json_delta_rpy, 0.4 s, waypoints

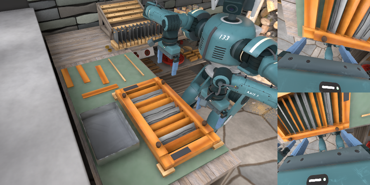R 416 20 1042, 0 0 -100, 0 -100 0, 110. L 365 285 926, -1 -2 -100, 1 -100 2, 110. Base. Camera 888 642 1544, -35 -67 -66, -89 46 0

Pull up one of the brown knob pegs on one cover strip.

{"right": {"position": {"x": -0.1, "y": 0.2, "z": -0.2}}, "left": {"position": {"x": 1.2, "y": -2.6, "z": 0.5}, "rotation": {"roll": 0.6, "pitch": -0.3, "yaw": -0.1}}, "base": {"forward": -0.1, "left": 0.0, "turn_left": 0.0}}
